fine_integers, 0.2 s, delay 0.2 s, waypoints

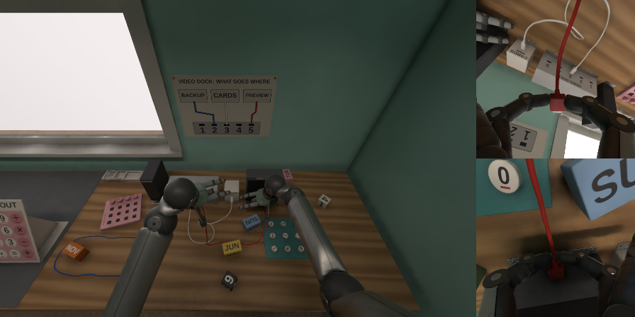R 619 -111 785, 26 10 -96, 0 100 10, 5, tips 0 -13 130, 23 100 132, 0 10 132, -23 100 131. L 528 141 974, 52 1 -85, -33 92 -19, 16, tips 0 20 129, 23 -103 128, 0 -14 131, -23 -103 128. Base. Head 0 44. Camera 137 0 1554, 72 0 -70, 0 -100 0
61945,-11142,78535,250,28764,1427,491,0,-1273,13013,2303,9981,13177,0,988,13195,-2303,9999,13100,52788,14122,97384,-5151,25488,-1333,1578,0,1958,12885,2303,-10338,12814,0,-1390,13100,-2303,-10335,12793,0,0,0,9,7683

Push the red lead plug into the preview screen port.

61707,-10987,79040,251,28760,1417,8540,0,-5173,14513,2303,10281,12877,0,5098,14647,-2303,10299,12900,53068,13966,97001,-4882,25620,-1157,64,0,1152,12477,2303,-10401,12764,0,-261,12542,-2303,-10343,12783,-2,-20,3,176,7602
